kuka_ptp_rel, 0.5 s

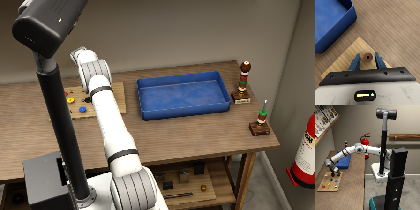R joints -90 66 53 -17 85 -31, 126 634 62, 28 -39 -88, -81 -58 0, 42. Torso joints 551. Base. Camera -71 -582 1138, 25 69 -68, 93 -36 -2

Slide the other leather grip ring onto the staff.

PTP_REL {A1 0.17, A2 3.18, A3 -1.67, A4 0.85, A5 -0.88, A6 1.91}
